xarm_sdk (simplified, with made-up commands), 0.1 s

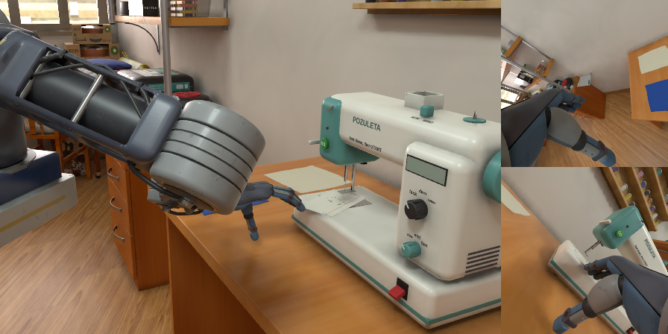R 553 -463 808, 32 -47 -82, 46 -68 57, 81, tips 13 -10 103, 18 89 104, 4 90 105, -11 90 102. L 630 -64 1251, 0 0 -100, -100 0 0, 81, tips 13 10 103, 18 -89 104, 3 -89 105, -11 -90 102. Camera -261 -678 1185, 90 30 -31, 31 -95 0
right.set_servo_cartesian([552.7, -462.5, 808.0, 145.2, 0.0, 33.8])
right.set_gripper_position(850)
right.move_thumb(12.9, -10.5, 103.3)
right.move_index(18.0, 88.7, 104.4)
right.move_middle(3.6, 89.5, 105.5)
right.move_ring(-10.9, 90.2, 102.2)
left.set_servo_cartesian([630.4, -64.2, 1251.1, 179.9, 0.1, -90.0])
left.set_gripper_position(850)
left.move_thumb(12.6, 10.3, 103.3)
left.move_index(17.8, -89.0, 104.3)
left.move_middle(3.4, -89.5, 105.3)
left.move_ring(-10.6, -90.1, 102.1)

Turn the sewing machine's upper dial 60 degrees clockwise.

right.set_servo_cartesian([560.2, -473.4, 808.9, 145.2, 0.0, 33.8])
right.move_thumb(13.0, -10.5, 103.4)
right.move_index(17.9, 88.8, 104.7)
right.move_middle(3.7, 89.7, 105.4)
right.move_ring(-10.9, 90.4, 102.1)
left.set_servo_cartesian([630.6, -64.2, 1251.0, 179.9, 0.0, -90.0])
